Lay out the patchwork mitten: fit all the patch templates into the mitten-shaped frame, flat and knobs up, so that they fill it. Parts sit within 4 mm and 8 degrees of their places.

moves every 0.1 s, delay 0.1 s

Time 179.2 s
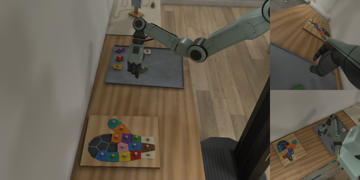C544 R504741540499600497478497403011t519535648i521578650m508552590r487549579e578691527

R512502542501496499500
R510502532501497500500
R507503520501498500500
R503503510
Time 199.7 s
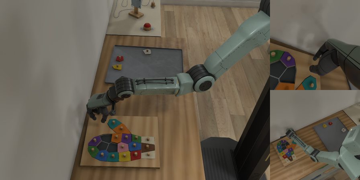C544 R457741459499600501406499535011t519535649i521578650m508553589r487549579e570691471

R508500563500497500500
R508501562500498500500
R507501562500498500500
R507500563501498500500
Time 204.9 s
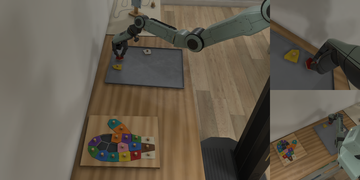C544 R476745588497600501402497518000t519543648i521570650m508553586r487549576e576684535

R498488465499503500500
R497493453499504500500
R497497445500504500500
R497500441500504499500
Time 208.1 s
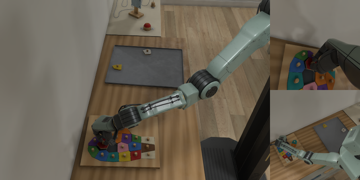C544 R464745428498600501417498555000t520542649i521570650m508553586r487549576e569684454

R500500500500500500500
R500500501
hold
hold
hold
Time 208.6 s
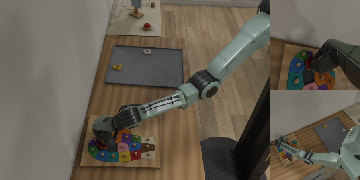C544 R464745428497600501417497556000t520542649i521570650m508553586r487549576e569684454

R499501500500499499500
R498502500500498499500
R498502500
R500503500
R500504500
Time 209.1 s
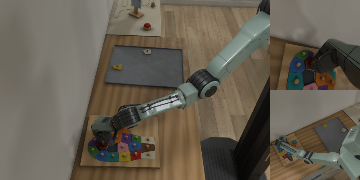C544 R464746428498600501416498554000t520542649i521570650m508553586r487549576e568684454

R500504500
R499503499
R499502499
R498501499
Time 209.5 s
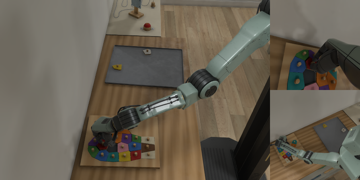C544 R464748428498600501416498554000t520542649i521570650m508553586r487549576e568683454

R498502499i500499499
Rt500501500i500499500
R500501500t500499500i500501500
hold
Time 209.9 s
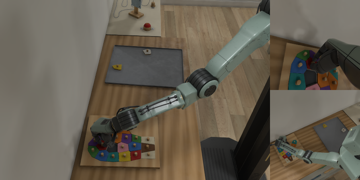C544 R463749427498600501416498555000t520542649i521571650m508553586r487549576e567682454

R500500500t500499500i500501500
Rt500498500i500501500
Rt500497500i499503500
Rt500497500m500500501r500500501
Ri500502500m500500502r500500502
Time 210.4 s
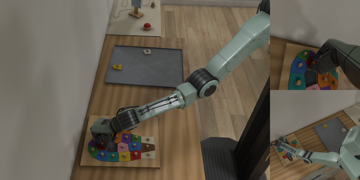C544 R463749427498600501416498555004t519540649i521572650m508553586r487549576e567682454

Rm500500502r500500503
R500496500t500497500i499504500m500500502
R500492501t500496500i499504500m500500502r500500502
R500488504
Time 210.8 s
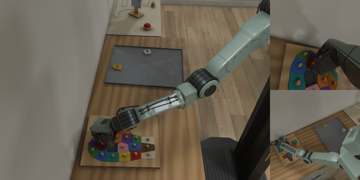C544 R463748427498600501416498554007t519538649i521575650m508553588r487549579e567682454

R501485509
R501486522500501499500
R502489536
R502494549500502500500
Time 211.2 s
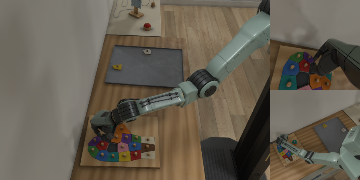C544 R463742434499600501417498555012t519534649i520578650m508553590r487549580e569685457

R503498558500502500500
R504500562500502500500
R503501562500502500500
R503501561501502500500
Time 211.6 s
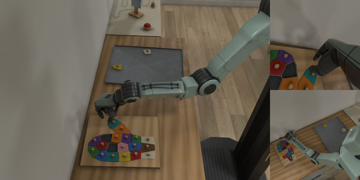C544 R465741457498600501418498557012t519534649i520578650m508553590r487549580e574694469

R503500561501502500500
R504500561500502500500
R504500562500502500500
R503500562501502500500
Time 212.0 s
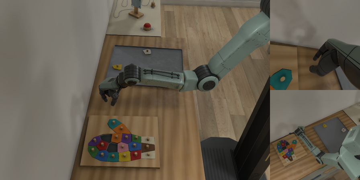C544 R467741487498600501420498560012t519534649i520578650m508553590r487549580e579699481

R503500562501502500500
R503500561501502500500
R504500561500503500500
R504500561
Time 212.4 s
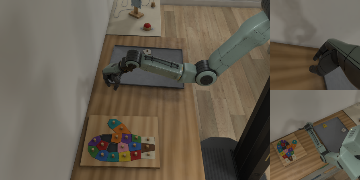C544 R469741515499600501422498562012t519534649i520578650m508553590r487549580e580701492

R504500562501502500500
R504500562501502500500
R503499560501502500500
R503499557501502501500
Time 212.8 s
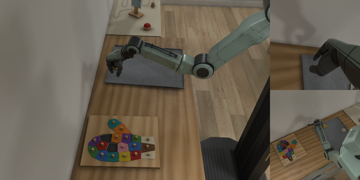C544 R471741542499600501423498564012t519534649i520578650m508553590r487549580e580700503

R503501553500502501500
R503502544500502500500
R502503533
R501503520
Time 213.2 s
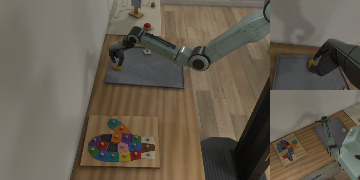C544 R473742564499600501425499566012t519534649i520578650m508553590r487549580e578696513

R501503510501501501500
R501502504
R500502501
hold
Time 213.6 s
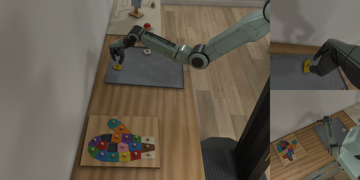C544 R473743568498600502426498567012t519534649i520578650m508553590r487549580e578695516

hold
R500500499
hold
hold
hold
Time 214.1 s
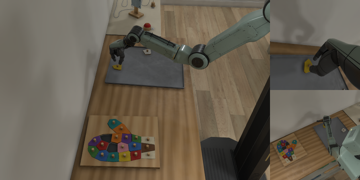C544 R473743568498600502426497567012t519534649i520578650m508553590r487549580e578695515

R501506500t500506500i500496500
R501511500t500507500i500494500
R501514501t500507500i501494500
R500513501t500506500i501494500
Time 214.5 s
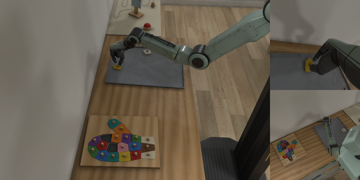C544 R473746568498600502426497567005t519540649i521573650m508553590r487549580e578696515

R500510500t500503499i500497499m500499499r500500499
R500505499t500503499i500497499m500499498r500500498
R501503499t500503499i500497499m500500497r500500497
Rm500500497
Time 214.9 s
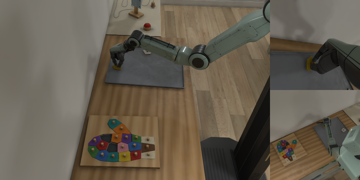C544 R473750568498600502426497567000t519543649i521570650m508552588r487549578e578696515

R500501500r500500498
hold
hold
R500496500
R500491500
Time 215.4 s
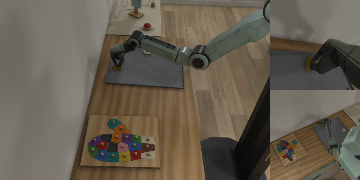C544 R473750568498600502426497567000t519543649i521570650m508552586r487549576e579696515

R499486497
R499482491
R499483477
R499487463
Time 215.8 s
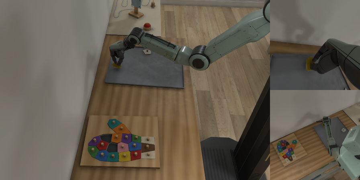C544 R473743565498600502426497567000t519543649i521570650m508552586r487549576e579696514

R498493450500501499500
R498498441
R498500437
R498501437500501500500
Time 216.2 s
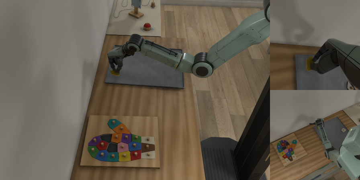C544 R472741542498600502426497568000t519543649i521570650m508552586r487549576e580700505

R498500438
R498500437
R497500437499501499500
R497500437
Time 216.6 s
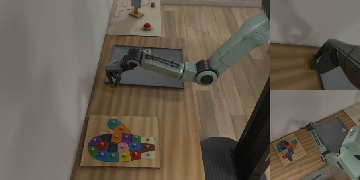C544 R471741514498600502427497569000t519543649i521570650m508552586r487549576e581702493

R498500437
R498500437500500500500
R498500438500501500500
R498499438
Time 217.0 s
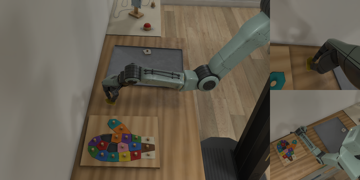C544 R469741486498600502428497570000t519543649i521570650m508552586r487549576e579700482

R498500437
R498500438499501500500
R498501441
R498501446
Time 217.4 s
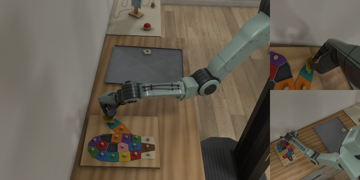C544 R468741462498600502429497571000t519543649i521570650m508552586r487549576e575695469

R499504456t501503499m500500499
R499507467
R499508479
R500507489
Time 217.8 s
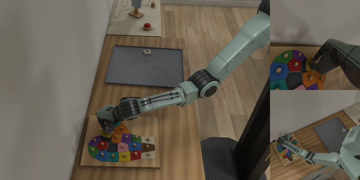C544 R467743440498600502429497571000t519543649i521570650m508552585r487549576e570687459

R500506495
R500503499
R500501501
R500501501
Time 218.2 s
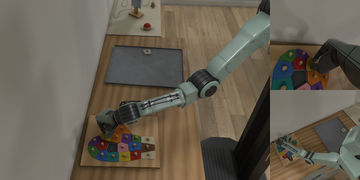C544 R467746438498600502429498571000t519543648i521570650m508552585r487549576e569686457

hold
hold
R499500500499501497500
R499499501498500493500
R499498501498500493500
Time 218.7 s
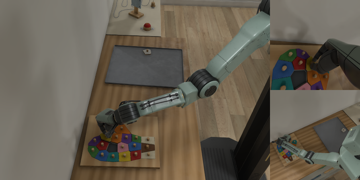C544 R467746438500600501430499571000t519543648i521570650m508552585r487549576e568685457

R499499501498500494500
R500502501
R500505500
R499504500
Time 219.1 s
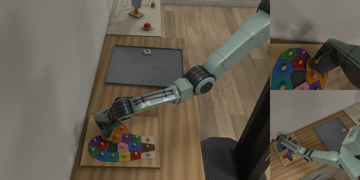C544 R467746439509600498430507571000t519543648i521570650m508552585r487549576e564681457

R497502500501500502500
R498502500502500505500
R502503499503500507500
R503503499503500507500
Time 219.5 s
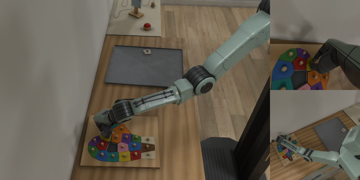C544 R466748439506600500430504571000t519543648i521570650m508552585r487549576e565681457

R503503499502500505500t500502500
Rt500501500i500499500
R500502501t500499500i500501500
hold
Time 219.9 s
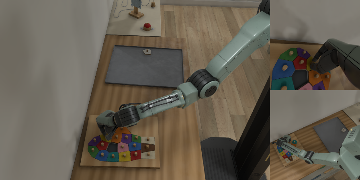C544 R467749438498600503430496571000t519543649i521570650m508552585r487549576e569685456

R500500500t500499500i500501500
Rt500499500i500502500
Rt500497500i499503500
Rm500500501
Rm500500502r500500502
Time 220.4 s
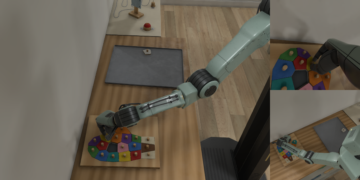C544 R466749439498600503430497571004t519540649i521573650m508552585r487549576e569685456

Ri500501500m500500503r500500503
R500496500t501496500i500504500r500500503
R501492501m500500502
R501488504r500500501
R502485509500502500500
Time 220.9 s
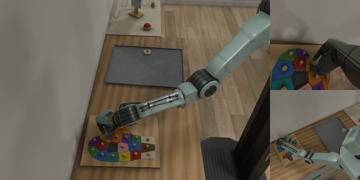C544 R467747439498600503430497571009t520536649i521576650m508552588r487549579e569685457

R506485520500504500500t500499500
R510489533500506500500m500500501
R514495546500509500500
R515499554500510500500
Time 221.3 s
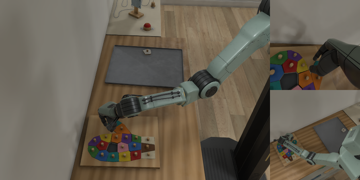C544 R469741447498600503434496575011t520535649i521577650m508552589r487548579e572690461

R516501557500511500500
R517501558500511499500
R517501558501511499500
R517501558501512499500
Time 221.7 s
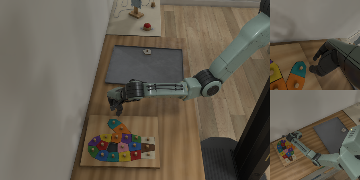C544 R477741472498600502447497584011t520534649i521578650m508552590r487548579e579698472

R517500558501512500500
R517500558501511500500
R517501558500511499500
R517501558500511499500
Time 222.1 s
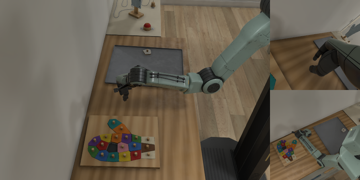C544 R485741497498600503462497592011t520534649i521578650m508552590r487548579e584703482

R516500558501511500500
R517500558501511500500
R517500557501511500500
R516500557501511500500
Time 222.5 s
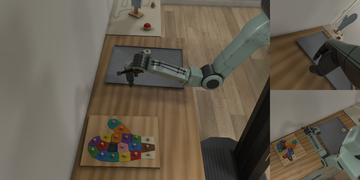C544 R493741523499600502478498598011t520534649i521578650m508552590r487548579e588705491

R516500557501511500500
R517500557500511500500
R517500557500511500500
R516499557501512500500
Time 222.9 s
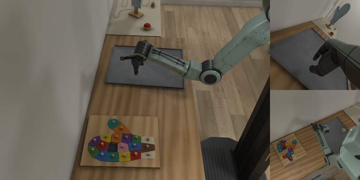C544 R501741548500600502495498600011t520534649i521578650m508552590r487548579e589705500

R516499557501512500500
R517500557501511500500
R517500558501511500500
R516500557501511500500
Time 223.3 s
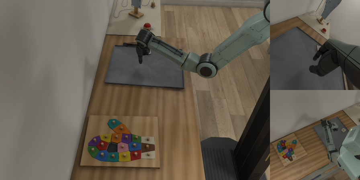C544 R509741574500600502512498599011t520534649i521578650m508552590r487548579e587703510

R515500554501510500500
R514501549501509500500
R512502540501508500500
R509502530501506500500
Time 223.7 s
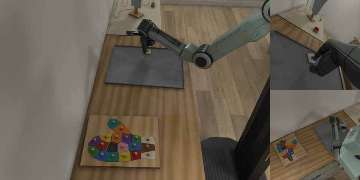C544 R516741598500600502528498596011t520534649i521578650m508552590r487548579e584698521

R505503518501503500500
R502503509501502500500
R501502504
R500501501
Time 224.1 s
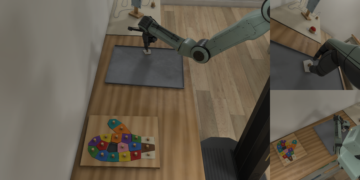C544 R519743607501600502534498594011t520534649i521578650m508552590r487548579e583695526

R500501499
hold
hold
hold
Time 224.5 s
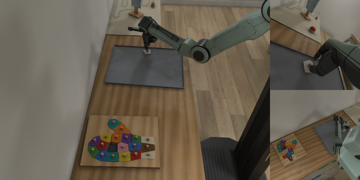C544 R520743607500600503534497594011t520534649i521578650m508552590r487548579e583695526

R500505500t500504500i500496500
R500511500t500505500i500495500
R500513499i500494500
R500512499t500505500i501494500
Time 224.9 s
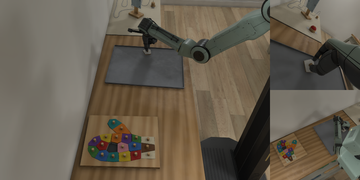C544 R520746607501600503534497594006t520538649i521574650m508552590r487548579e583695526

R500509500t500504500
R500506500t499504500
R500503500500500500500t500501499i500497499m500500499r500500499
Rt500501499m500500497r500500498
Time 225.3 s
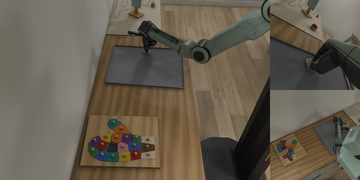C544 R519750607501600503534497594001t519542649i522570651m508552590r487548579e583695526

Rt500502499i500495499r500500497
Ri500497500m500500497
hold
hold
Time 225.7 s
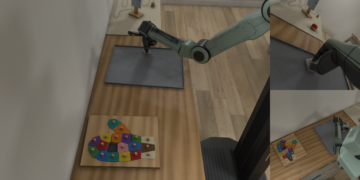C544 R519750607501600503534497594001t519541648i521569651m508552586r487549577e583695526

R500496500
R500491499
R499485497500498500500
R498483491500496500500
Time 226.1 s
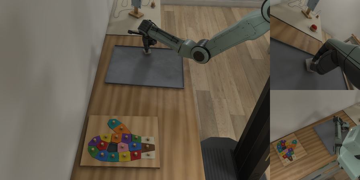C544 R519747607501600503534497594001t519541648i521569651m508552586r487548576e583695526

R495484478500490500500
R492488463500484499500
R488493450500479500500
R486498442499475500500
